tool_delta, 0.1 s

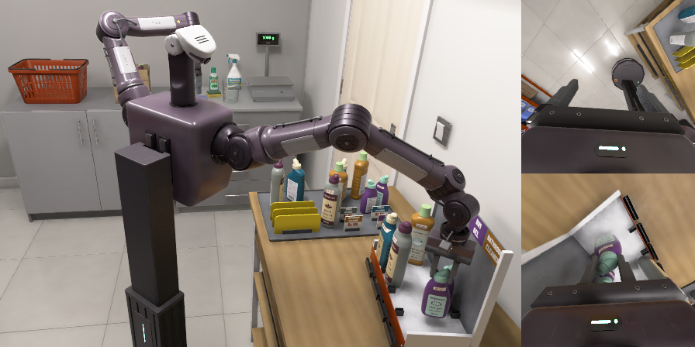R 511 742 888, 0 100 0, -85 0 53, 34. L -278 482 1690, 0 100 0, 80 0 -61, 110. Base. Camera 959, 2 45 89, 100 -3 0

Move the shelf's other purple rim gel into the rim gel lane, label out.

R496507499500500518495 L500499500500500500500 B500500500
